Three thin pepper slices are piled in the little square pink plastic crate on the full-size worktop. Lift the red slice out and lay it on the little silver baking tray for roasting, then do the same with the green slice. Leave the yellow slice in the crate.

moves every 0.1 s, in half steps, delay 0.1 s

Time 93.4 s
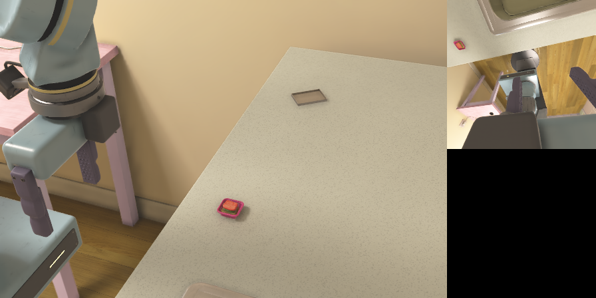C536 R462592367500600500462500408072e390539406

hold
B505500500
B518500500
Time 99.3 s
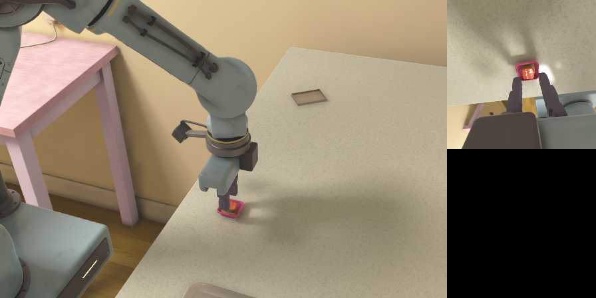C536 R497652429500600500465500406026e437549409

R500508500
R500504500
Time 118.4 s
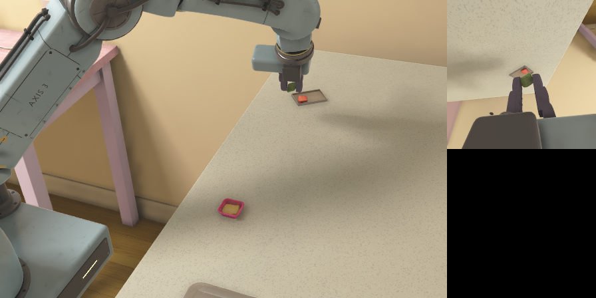C536 R531639494510593535405499530017e456568438

R549528583510542493500
R548538573507526493500
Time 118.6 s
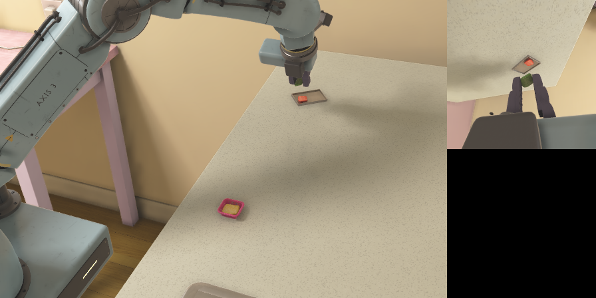C536 R536641503518591536411499546017e458572444

R544544558504512496500
R533540535
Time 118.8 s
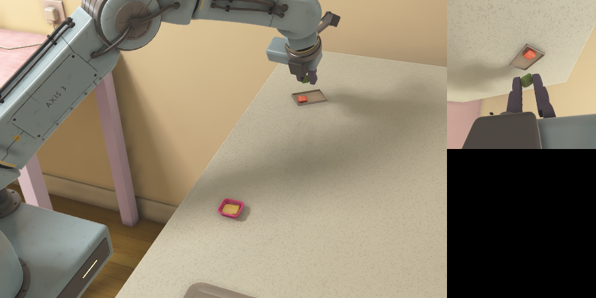C536 R541646510522590537415499553017e460579451

R521530519
R511518506
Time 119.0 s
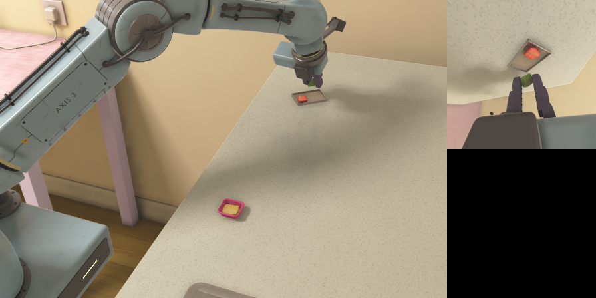C536 R544650514522590537416499554017e463585455

R506510503
hold
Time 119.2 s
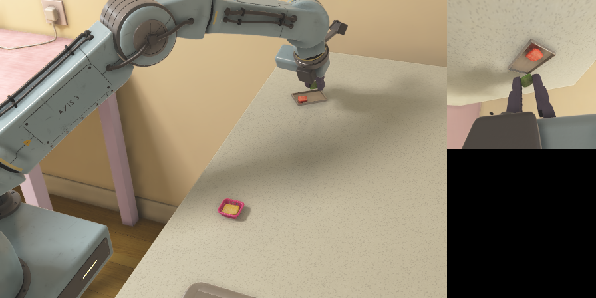C536 R545652514523590537416499554017e465588455

R500502500
hold
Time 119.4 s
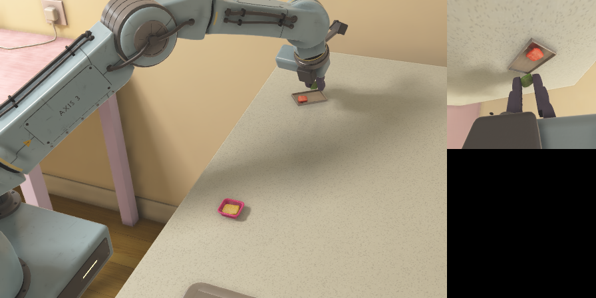C536 R545651514523590537415499553017e465588456

R500500500500502500500
hold
